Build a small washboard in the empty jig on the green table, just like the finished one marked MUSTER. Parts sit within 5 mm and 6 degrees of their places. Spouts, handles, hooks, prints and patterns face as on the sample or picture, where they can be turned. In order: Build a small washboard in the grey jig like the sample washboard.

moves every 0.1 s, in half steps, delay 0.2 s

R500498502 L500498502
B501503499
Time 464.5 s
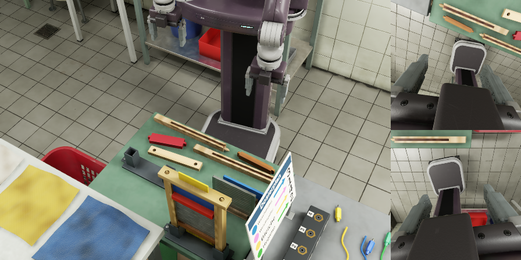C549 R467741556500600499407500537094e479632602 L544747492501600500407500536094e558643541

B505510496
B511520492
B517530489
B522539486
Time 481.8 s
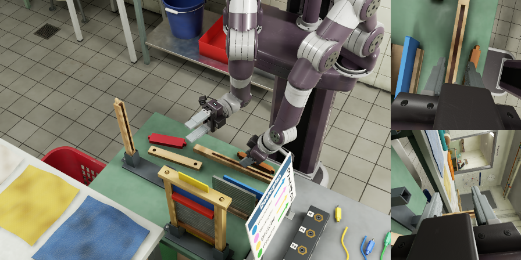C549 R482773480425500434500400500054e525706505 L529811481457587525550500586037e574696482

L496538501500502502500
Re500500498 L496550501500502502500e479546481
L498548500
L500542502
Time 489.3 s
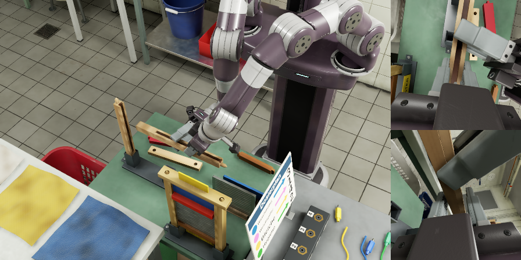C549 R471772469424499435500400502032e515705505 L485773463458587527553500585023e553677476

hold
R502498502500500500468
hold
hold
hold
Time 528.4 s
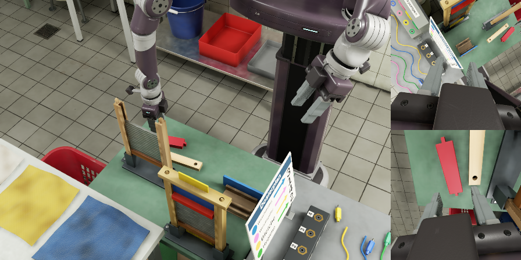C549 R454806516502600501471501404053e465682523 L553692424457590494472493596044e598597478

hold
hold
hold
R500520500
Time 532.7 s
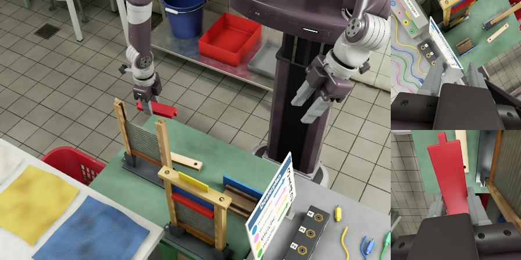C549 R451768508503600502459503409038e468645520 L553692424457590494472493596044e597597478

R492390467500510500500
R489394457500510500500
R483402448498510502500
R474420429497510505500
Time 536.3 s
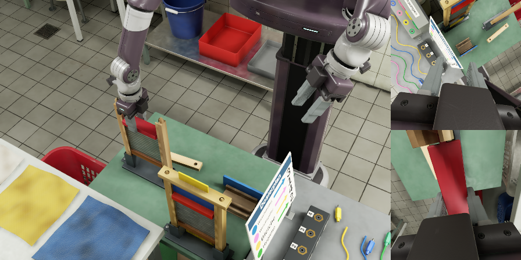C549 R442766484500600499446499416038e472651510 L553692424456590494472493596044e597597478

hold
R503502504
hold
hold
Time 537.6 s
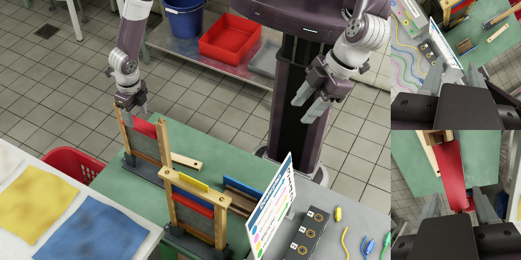C549 R443753483499600499446498416057e476637512 L553692424457590494472493596044e598597478

R572442456
R583466448504498497500
R590494447
R591516448
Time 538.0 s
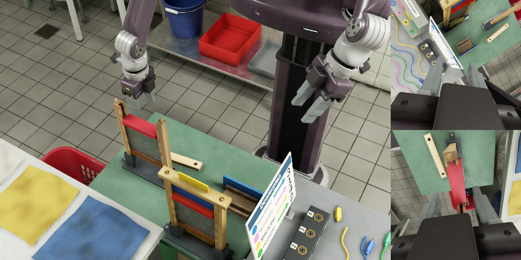C549 R455738476500600501447500415057e486626508 L553692424457590494472493596044e597597478

R588536455500500498500
R583552462
R576566471500500498500
R571574478
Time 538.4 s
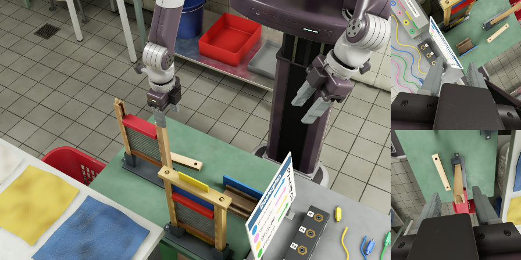C549 R474743465501600502448502415057e496631499 L553692423457590494472493596044e597597478

R568580483500500500500e529560457 Le500504498
R565584487
R565586491500500500500
R564586495
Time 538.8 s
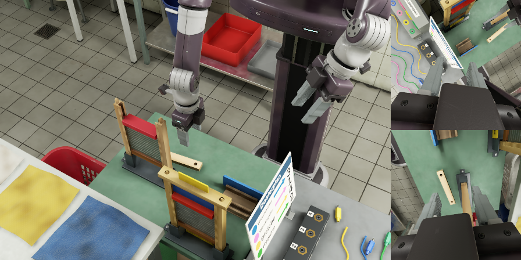C549 R489758460501600503448503415057e503643491 L553692423456590494472493596044e598597478

R562586498
R563588500498500500500
R563588500
R561586502496500501500
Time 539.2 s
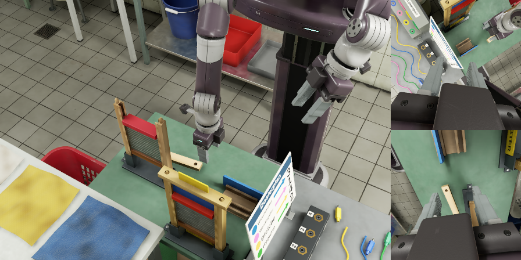C549 R504779458501600504448503415057e511659486 L553692423456590494472493596044e598597478

R561586504494502501500
R560584504
R552570506496500501500
R539552506496500501500
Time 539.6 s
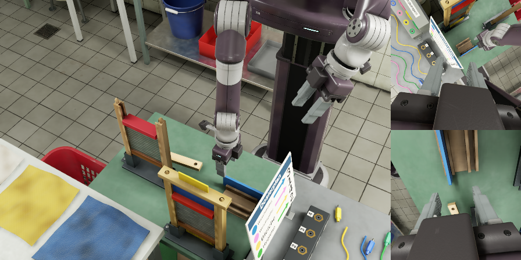C549 R515795458500600502447502415057e521676485 L553692423456590494472493596044e598597478

R521528505
R509510503
hold
hold
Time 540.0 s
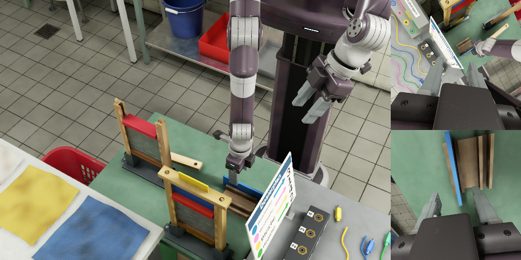C549 R522805459499600501447500415057e525683486 L553692423456590494472493596044e598597478

hold
hold
R499498504
R497498505
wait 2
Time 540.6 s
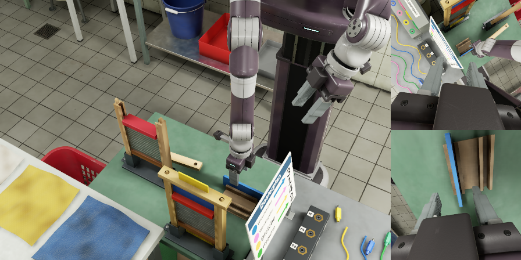C549 R522805459500600500447500415057e525683486 L553692423456590494472493596044e598597478

hold
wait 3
R500520500498500498500
R500542498498502498500
R498552500
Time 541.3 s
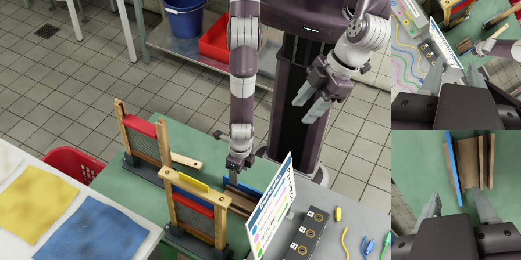C549 R522805459500600500447500415057e524685487 L553692423456590494472493596044e598597478

R498548500
R500540500498500500500
R500528502
R500514502
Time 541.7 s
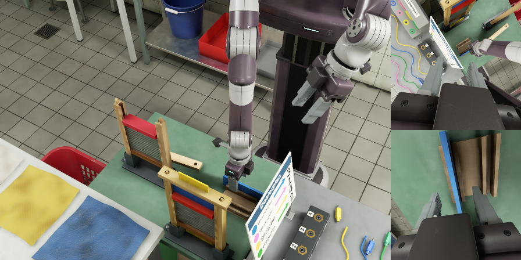C549 R521816459500600500446500416057e524698491 L553692423456590494472493596044e598597478

hold
hold
hold
R500498502500500500460
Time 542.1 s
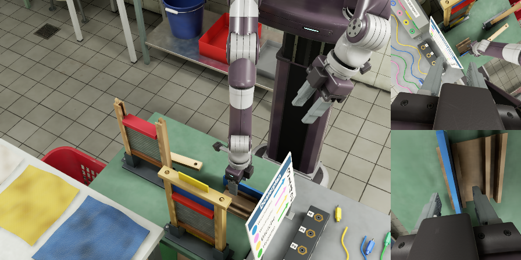C549 R521819459500600499446499416057e525700493 L553692423456590494472493596044e598597478

R500498502500500500460
R500498502498500500460
R498498502498500500483
hold
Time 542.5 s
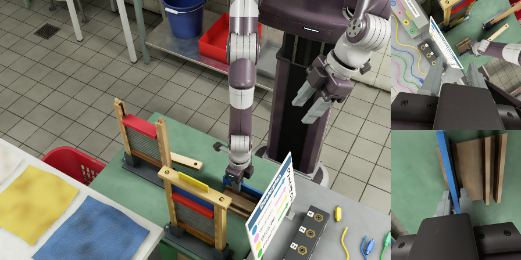C549 R521819459500600499446499416007e525700493 L553692423456590494472493596044e598597478

hold
R500498502
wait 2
R498464502
R495430505502500500500
R477406508504500499500
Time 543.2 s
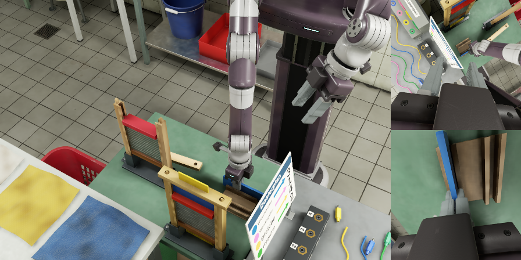C549 R521814459500600498446498416007e524697491 L553692423456590494472493596044e598597478

R458402515506500499500
R445400521508500497500
R437406527508500497500
R434408531508500499500
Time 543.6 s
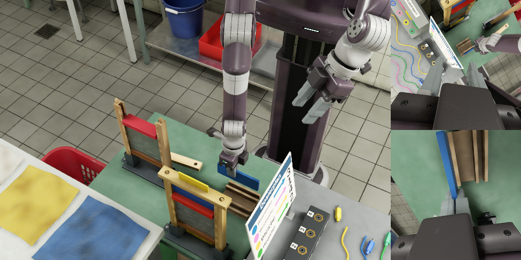C549 R514797461501600501446502416007e518675486 L553692423456590494472493596044e598597478

R437410533508500499500
R437410535
R435412537504500497500
R435412537504500497500
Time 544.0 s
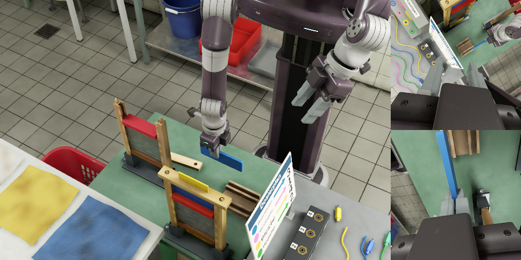C549 R500778467502600505446505416007e507656488 L553692423456590494472493596044e598597478

R435412537504498497500
R435414537
R433414537
R431414536502500500500
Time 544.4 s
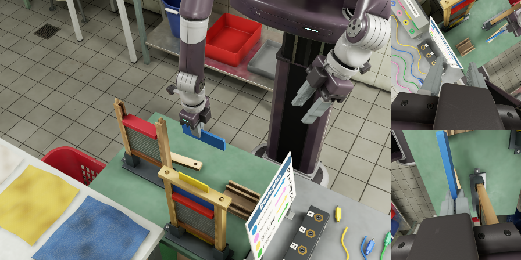C549 R487761474504600506447507415007e497639496 L553692423456590494472493596044e598597478

R429416534
R426418530500500500500
R421422527498500500500
R417426524496500503500
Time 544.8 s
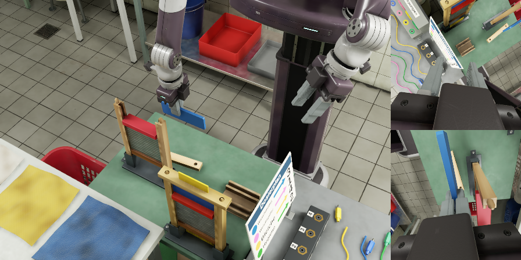C549 R472743481504600506447507415007e490626506 L553692423456590494472493596044e598597478

R412432517496500503500
R402444510495500505500
R401464504493500507500
R427500502
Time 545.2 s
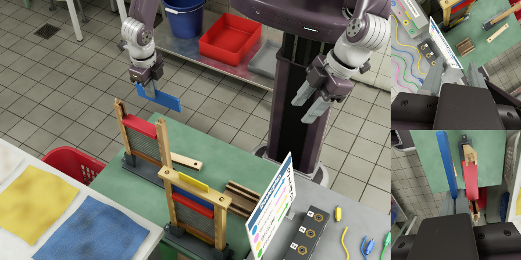C549 R453730484503600503447504415007e484619515 L553692424456590494472493596044e598597478

R459528499497500505500
R484528501
R498510500
hold
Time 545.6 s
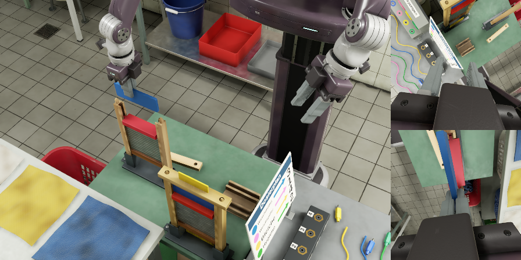C549 R442733484500600500447500415007e478625516 L553692423457590494472493596044e598597478

hold
hold
hold
hold
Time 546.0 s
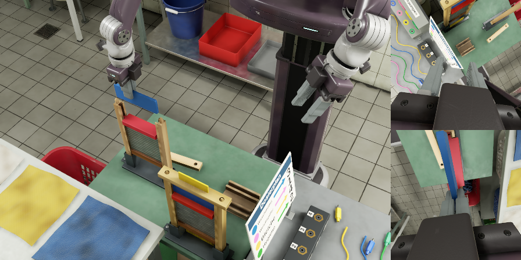C549 R442733484500600500447500415007e478625516 L553692424456590494472493596044e598597478

R504498499
hold
hold
hold
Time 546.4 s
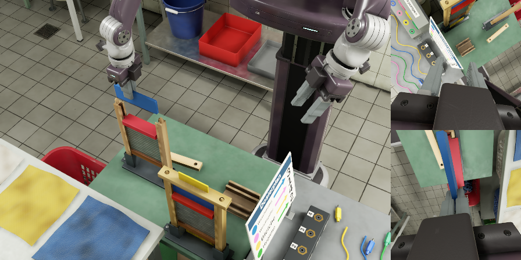C549 R442733484500600500447500415007e479625516 L553692423457590494472493596044e598597478

R500518502498502498500
R500536502
R500540502498502500500
R500534500
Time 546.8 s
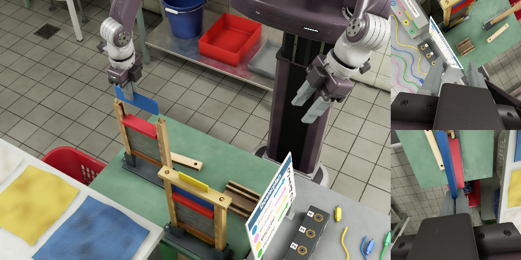C549 R442737484501600500446500416007e477628515 L553692424456590494472493596044e598597478

R502536502
R504540501
R504548501
R502550502
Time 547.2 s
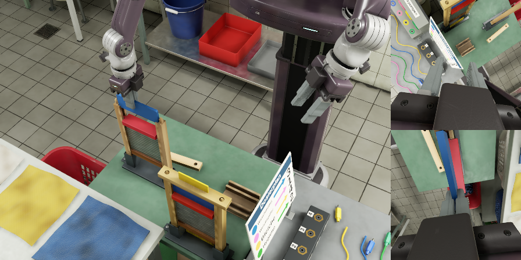C549 R442746484500600499446499416007e475634514 L553692424456590494472493596044e598597478

R500542502
R500528502
R502512502
hold
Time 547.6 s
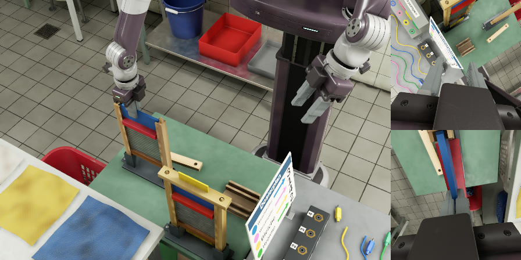C549 R442754484500600499446499416007e474641512 L553692423457590494472493596044e598597478

hold
hold
R502502502500500498521
hold
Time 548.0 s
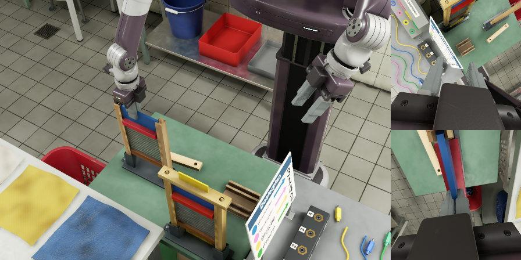C549 R442754484500600499446499416007e474641512 L553692424456590494472493596044e598597478

hold
hold
hold
hold
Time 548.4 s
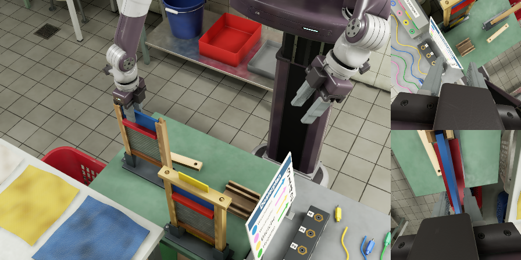C549 R442755484500600499446499416028e474641512 L553692424457590494472493596044e598597478

hold
hold
R502466502500500500532
R509432503
R534420509498498502500
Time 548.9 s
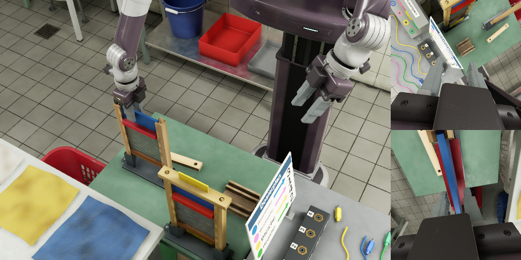C549 R442754484501600499446500416028e474639512 L553692424457590494472493596044e598597478

R565432516498494502500
R588462528498494502500
R599498534498494502500
R594534531498494502500
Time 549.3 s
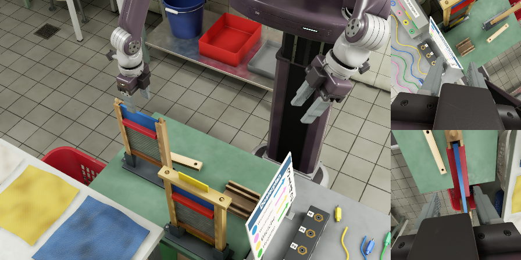C549 R451740486498600498448497415060e482624515 L553692424457590494472493596044e598597478

R581562521500494500500
R563584512500496500500
R547598504500496500500
R535604500500496500500
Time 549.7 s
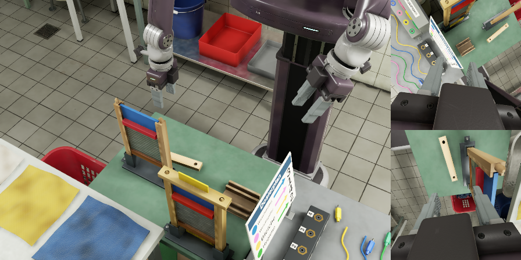C549 R469749491497600497452496413060e486628510 L553692424456590494472493596044e597597478

R528606499500496500500
R526606500500496500500
R524606500500496500500
R518606499500496500500
